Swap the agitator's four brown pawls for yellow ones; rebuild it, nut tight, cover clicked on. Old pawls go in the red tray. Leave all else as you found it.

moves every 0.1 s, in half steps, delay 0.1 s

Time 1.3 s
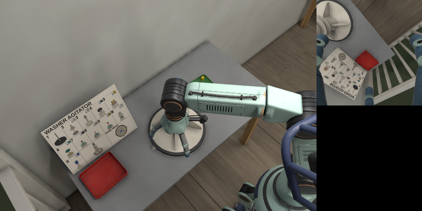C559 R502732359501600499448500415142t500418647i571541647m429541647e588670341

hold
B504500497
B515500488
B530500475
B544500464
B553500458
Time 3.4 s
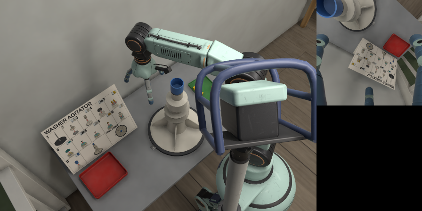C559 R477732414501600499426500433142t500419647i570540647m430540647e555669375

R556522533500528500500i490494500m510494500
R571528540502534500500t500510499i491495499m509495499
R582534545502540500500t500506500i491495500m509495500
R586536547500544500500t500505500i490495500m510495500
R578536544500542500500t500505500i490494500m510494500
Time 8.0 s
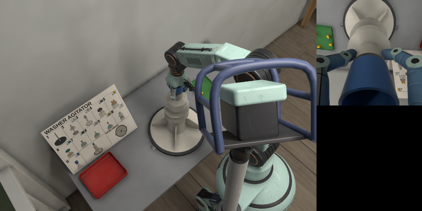C559 R506773432500600500402500478048t500468645i527516646m472517646e561668377

R502492500m535476477
R500490498
R500486498
R500484498
R500486500498500500500
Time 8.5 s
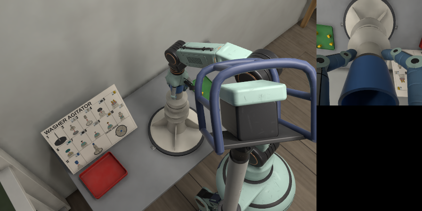C559 R507770432500600500402500478048t500468645i527516646m472517646e562668376

R500470502
R498450500
R494426489
R485412474
R466420450
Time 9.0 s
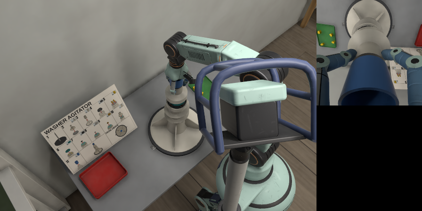C559 R505754429500600500402500478048t500468645i527516646m472517646e566666372

R446440427
R442492420
R445542423
R456582439
R464604451
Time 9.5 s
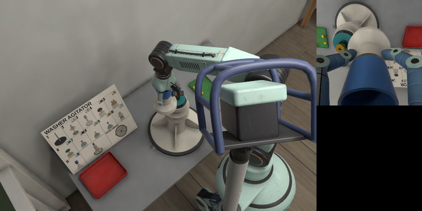C559 R490759408501600500402501478048t500468645i527516646m472517646e565667370

R469612454
R469614454
R469614454
R471610457
R471612457
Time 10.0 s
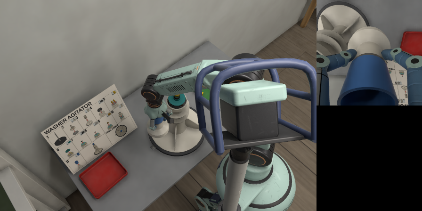C559 R482787397501600500402501478048t500468645i527516646m472517646e548671375

R469612456
R469612454
R471612455
R471614455
R471610457
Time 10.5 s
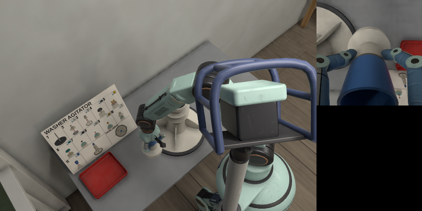C559 R473820384501600500402501478048t500468645i527516646m472517646e525684377

R472602459
R477592464
R485572474i465479478m536476476
R491556484
R495542493
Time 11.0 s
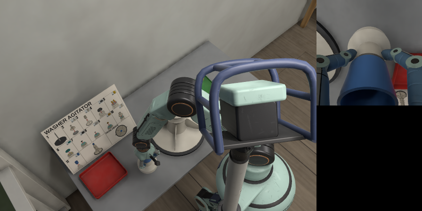C559 R468840377501600500402501478048t500468645i527516646m472517646e509699375

R499536496
R498532498500500502500
R498530500
R500518500
hold
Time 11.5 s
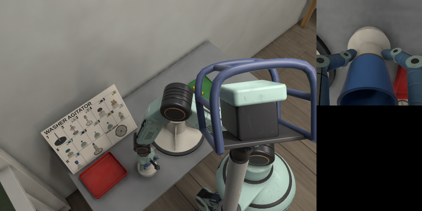C559 R468848377500600500402500478048t500468645i527516646m472516646e504705375

R502500500
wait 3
R500500500
hold
hold
R500500500
R500502500
R500504500
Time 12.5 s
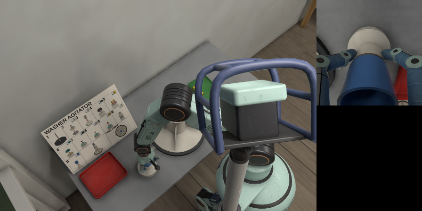C559 R468848377500600500402500478048t500468645i527516646m472517646e504706375

R500506500
R500500500
hold
R500500500
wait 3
R502500498t500520492i476485488m525482487
Rt500505498i494496498m506495498
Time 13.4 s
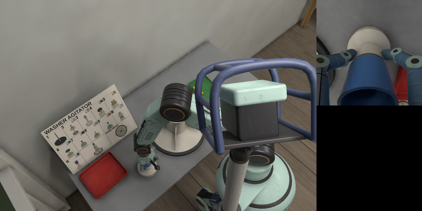C559 R468848377500600500402500478048t500468645i527516646m472517646e504706375

Rt500499500i501501500m499501500
Rt500497500i503502500m497502500
Rt500494500i507504500m495503500
Rt500490500i510505500m492505500
Rt500492501
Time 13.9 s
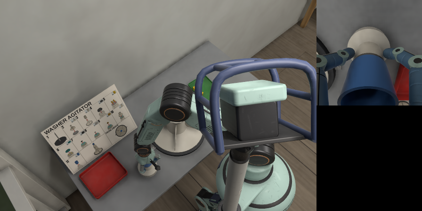C559 R468848376500600500402500478063t500460646i533520646m466520646e504706375

Rt500496501i505502501m496502501
R500494500
R500472500
R500444500
R500414502
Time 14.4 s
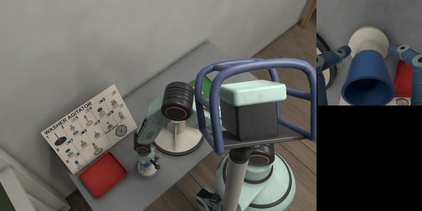C559 R468840377500600500402500478072t500456647i539522647m462522647e508701375

R505396505500504500500t500508500i493496500m508496500
R511392515498516500500t500512500i489494500m511494500
R515400524498536498500t500512500i489494500m511494500
R520418529498566498500t500505500i495497499m502498499
R523428534500590500500t500510497i487492495m514492495
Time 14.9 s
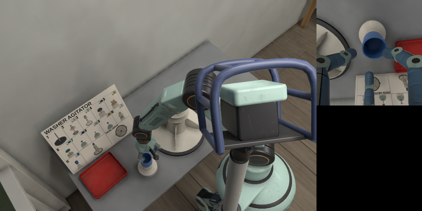C559 R471815381500600500400500507048t500468647i528516647m472516647e526684375

R526436539500600500500t500503499i497498499m503498499
R530440541498600498500t500512496i485491494m516491494
R529440543498598498500t500499501i501501501m499501501
R529438543500600500500t500510497i487493495m513493495
R531440544500600500500t500495503i506504504m493504504
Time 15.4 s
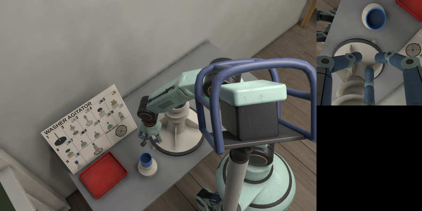C559 R479798392499600500448500585027t500477644i518510643m483510644e541675376

R531440544500598498500
R529440543500598498500i509505504
R529440545500600500500m496502501
R529442543500598500500
R531440544500600500500
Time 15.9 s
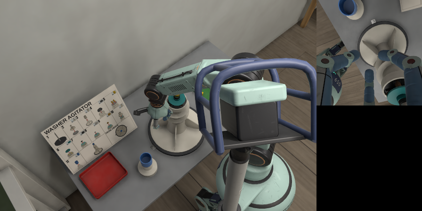C559 R488779406499600500547501588038t500472647i524514647m477513647e555669375

R531442544500600498500
R531444546498600498500
R532450548500598500500
R536458553500598500500
R539470556500598498500
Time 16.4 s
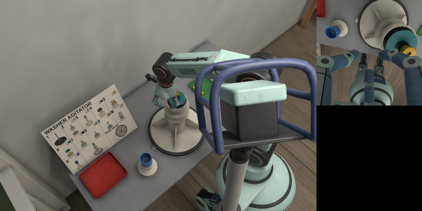C559 R497766417499600499597501523039t500472647i524514647m477514647e563667373

R540480560500598498500
R539490558500590500500
R532500548500576500500
R520516529500546498500
R509526514502520498500
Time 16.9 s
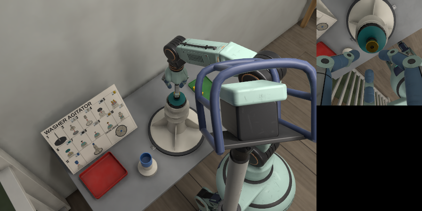C559 R506765431500600499587500450039t500472647i524514647m477514647e564667375

R503518507
hold
R502500498500500500500
hold
R500506500
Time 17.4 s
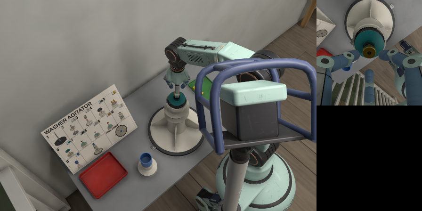C559 R507767432500600500585500447039t500472647i524514647m477514647e563668375

R500518502
R500528502
R500530500
R500526500
R502522498
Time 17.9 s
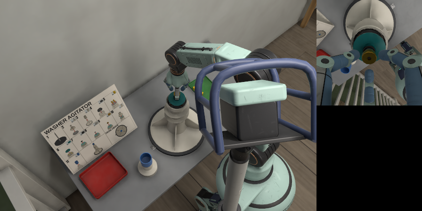C559 R507774432500600500585500447039t500472647i524514647m477514647e561668377

R502516500t500502499i498499499m502499499
R500510500t500507498i493496498m507496498
R500506500t500505500i496498500m504498500
Rm503498501
Rt500503501i498499501m502499501
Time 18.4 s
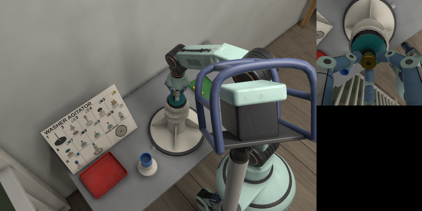C559 R507776432500600500585500447029t500477647i520511646m481511647e560669378

Rt500504500i497498500m504498500
Rt500501500i496498500
Rt500505498i495497498m506496497
R500500500t500511495i488493494m513492493
Rt500514494i486492492m516490491
Rt500513494
Rm514490492
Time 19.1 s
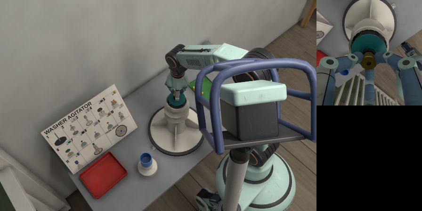C559 R507776432500600500585500447023t500480646i516510646m484510646e560669378

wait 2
R500500500500472500500
R500500500500440498500
R500498500500414498500
R500498500500394500500i489491493
R502498500500384500500t500513494i488490492m516491491
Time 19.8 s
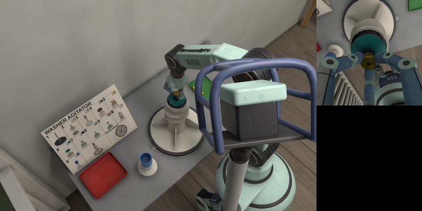C559 R507776432500600500600500506023t500480646i515510646m483509646e560669378

R502498500500384500500t500515493i486488491m518489490
R500500500500384498500t500517492i483488489m520488488
R500498500500382498500t500518491i482487488m520488487
R500498500500384500500
R500498500500384500500
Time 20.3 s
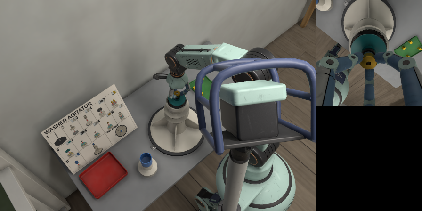C559 R507776432500600500539500592022t500480646i516510645m484510646e560669379

R502498500500384500500
R500498500500384498500
R500498500500382498500
R502498500500384500500
R502498500500384500500m519486488
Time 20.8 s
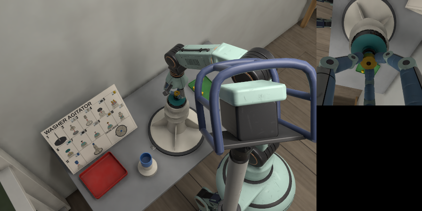C559 R507776432500600500435500576022t500480646i516510645m484510646e560669379

R500498500500382500500
R500498500500382500500
R502498500502382500500
R502498500502384498500
R502498500502382498500
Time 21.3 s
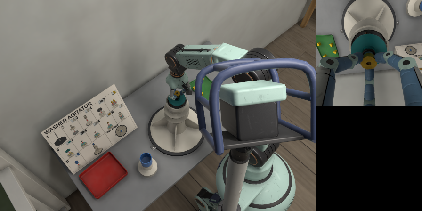C559 R507776432500600500407500464022t500480646i516510645m484510646e560669378

R502498500500382500500
R502498500500382500500
R500498500500384498500
R500498500500384498500
R502498502500384500500i483486488
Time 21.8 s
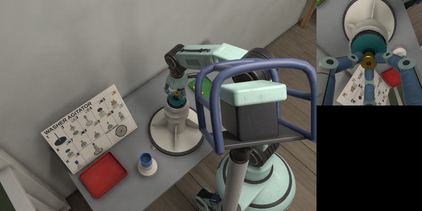C559 R507776432500600499491500400022t500480646i516510645m484510646e560669378

R502498502500388500500t500513494i487489492m515489491
R500498500502404500500t500504499i495496498m505496498
R500498500502434500500t500499500i501501500m499500500
R500498502500488500500t500497500i503501500m497502500
R500500502500542500500t500496500i503502500m497502500
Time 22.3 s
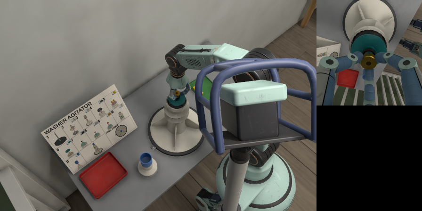C559 R507776432500600500546500411027t500478646i517511646m481511647e560669378

R500500500500584500500
R500500500500608500500t500499500
R500500500500614502500i502500500m499501500
R500500500500616502500t500499500i502500500m498501500
R500500500500616500500i503500501
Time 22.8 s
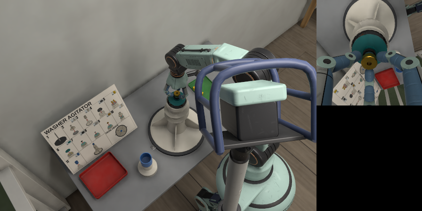C559 R507776432500600500443500418033t500475646i520512646m479513647e560669378

R500500500498618500500
R500500502500618502500
R500500502500618502500
R500500500500618500500
R500500500500618500500
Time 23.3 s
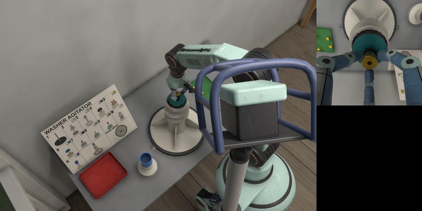C559 R507776432501600500401501515035t500474647i522512647m478513647e560669378

R500500500500616502500
R500500500500618502500
R500500500500618502500
R500500500500616502500
R500500500500616500500
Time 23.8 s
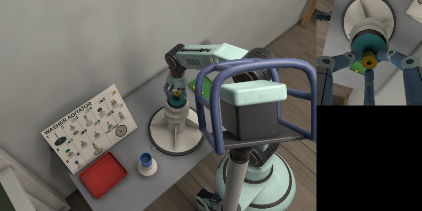C559 R507776432500600500460500592035t500474647i522512647m478513647e560669378

R500500500500616500500
R500500500500616502500
R500500500500616502500
R500500500500616502500
R500500500500618500500
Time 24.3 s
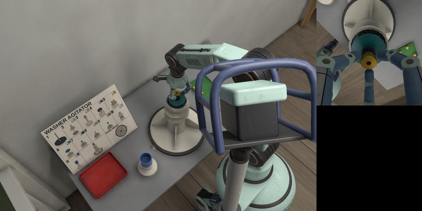C559 R507776432500600500565500576035t500474647i522512647m478513647e560669378

R500500500500618500500
R500500500500616502500
R500500498500616502500
R500500498500612500500t500505500i495498500m504498500
R500500500500596500500
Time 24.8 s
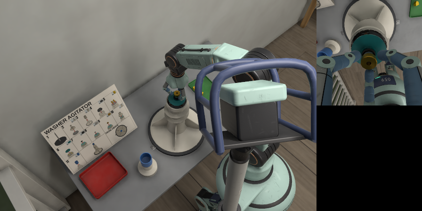C559 R507776432500600500597500476034t500475647i521512647m478513647e560669378

R500500500500570500500t500505500i495497500m504497500
R500500500500540500500t500504500i496498500m504497500
Rt500506497i492495496m508495496
Rt500512494i485492491m514492492
Rt500515492i481489488m518490489
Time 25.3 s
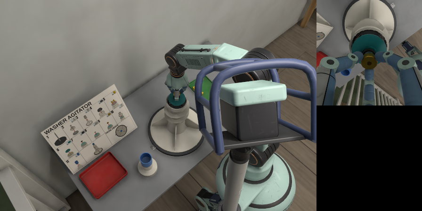C559 R507776432500600500584500445024t500480646i517510646m482510646e560669378

R500500500500496500500t500515493m518490490
R502498500500472500500
R502498502500444500500
R500498502500414500500t500515493m518492490
R500498500500392500500
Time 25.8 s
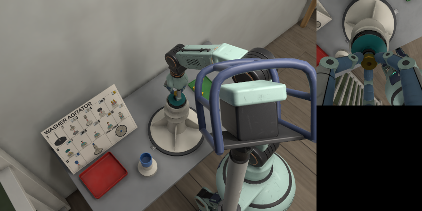C559 R507776432500600500598500482023t500480646i516510646m482509646e560669378

R500498500500384500500
R500498502500384500500
R500498502500384498500i482488489m519492490
R500498502502384498500
R500498502500380500500
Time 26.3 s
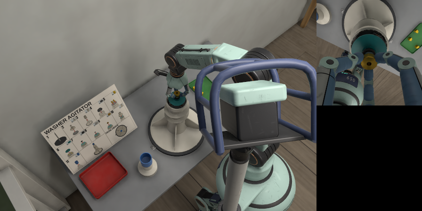C559 R507776432501600500560500580023t500480646i516510646m482509646e560669378

R500498500500382500500
R500498500500384500500
R500498502500382500500i483487489m520493490
R500498502500384498500
R500498500502382498500
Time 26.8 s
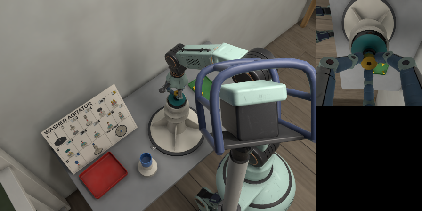C559 R507776432500600500454500589023t500480646i517509646m483509646e560669378

R500498500500384500500
R500498500500382500500
R498498500500384500500
R500498500500382498500
R500498500500384498500
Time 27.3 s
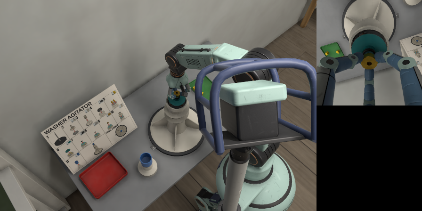C559 R507776432500600500400500498023t500481646i517509646m484510646e560669378

R500498498500382500500
R500498498500384500500
R500498498500382500500
R500498498500382500500
R502498500502380500500
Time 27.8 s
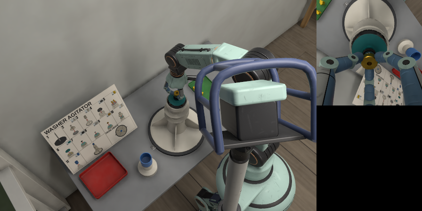C559 R507776432500600499458499409023t500480646i517509646m483510646e560669378

R502498500502380498500
R502498500500386498500t500511495i486491492m514494493
R502498500500404500500t500504499i495497498m505498498
R502498500500434500500t500499500i501500500m499500500
R502498500500490500500t500497500i503501500m498501500
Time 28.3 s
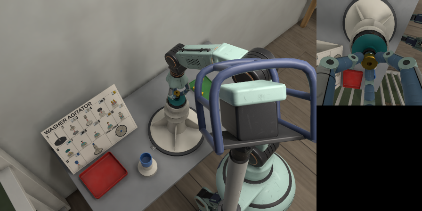C559 R507776432500600500548500412025t500479646i517510646m482510646e560669378

R500500500500542500500t500496500i504501500m498502500
R500500500500584500500
R500500500500608500500
R500500500500616500500t500499500i502501500m499501500
R500500500500616502500t500499500i501501500m498501500
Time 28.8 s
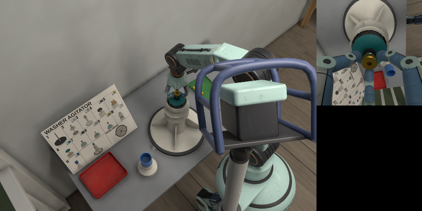C559 R507776432500600500474500404032t500476646i521511646m480512646e560669378

R500500500500618502500t500499500i501501500
R500500500500616500500t500499500i501501500
R498500500500616500500
R498500500500616502500
R500500500500616502500
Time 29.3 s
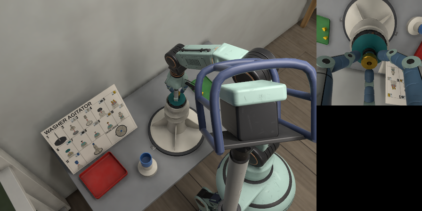C559 R507776432500600500402500482035t500474646i523513646m478513646e560669378

R502500500498616500500
R500500500498616500500
R500500500500618502500
R500500500500616502500
R500500500500618500500
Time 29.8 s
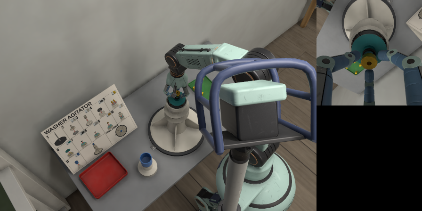C559 R507776432500600500440500580035t500474646i523513646m478513646e560669378

R500500500500618500500
R500500500500616502500
R500500500500616502500
R500500500500616500500
R500500500500618500500
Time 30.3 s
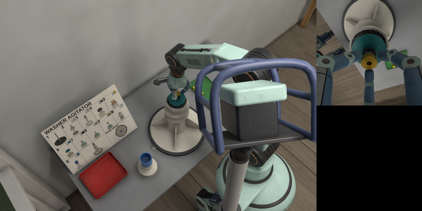C559 R507776432500600500546500589035t500474646i523513646m478513646e560669378

R500500500500616500500
R500500500500618502500
R500500500500618502500
R500500500500618500500
R500500500500614500500t500505500i496498500m504498500
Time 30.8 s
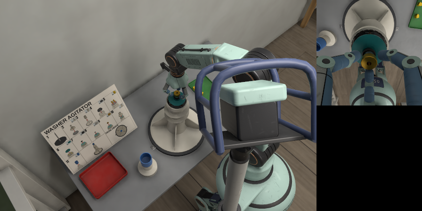C559 R507776432500600500599500486035t500474646i523513646m478513646e560669378

R500500500500594500500
R500500500500570500500t500505500
R500500500500538500500t500499500i496498500m504498500
R500500500500512500500t500502499i497499499m502498499
Rt500509496i490495495m510494495
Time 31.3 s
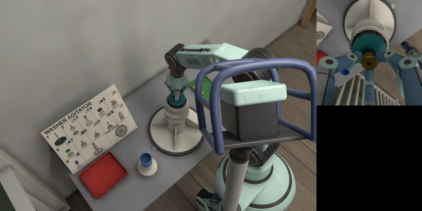C559 R507776432500600500584500446027t500478646i518510647m482511647e560669378

Rt500515494i483491491m517490491
Rt500516493i481489489m519489489
Ri482490490
R500498500500484500500
R500498500500458500500
R500498500500430500500
